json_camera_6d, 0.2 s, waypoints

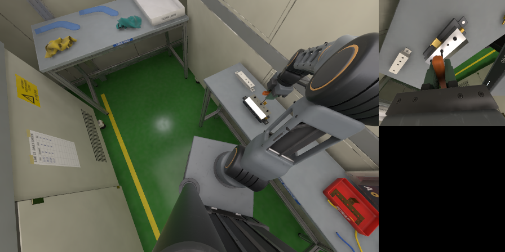R 393 -150 613, 0 37 93, -10 93 -37, 15. Base. Camera 667, 0 -36 -93
{"arm": {"position": [0.393, -0.150, 0.613], "rotation": [0.995, 0.094, -0.037, -0.101, 0.925, -0.366], "gripper": 0.015}, "base": [0.000, 0.000, 0.000]}

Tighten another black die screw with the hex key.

{"arm": {"position": [0.393, -0.151, 0.610], "rotation": [0.997, 0.070, -0.027, -0.075, 0.927, -0.367], "gripper": 0.000}, "base": [0.000, 0.000, 0.000]}
